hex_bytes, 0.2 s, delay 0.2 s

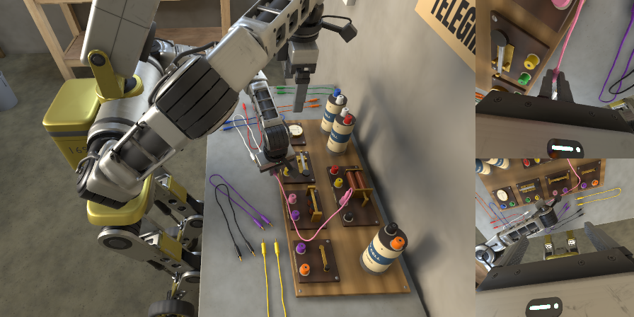R 113 396 546, 0 100 0, 4 0 -100, 110. L 105 775 624, 5 97 25, -93 14 -33, 10. Base. Camera 845, -1 75 66, 100 2 0

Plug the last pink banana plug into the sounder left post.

8008008008008008000008D37F57768D4A425CDFF6800800800
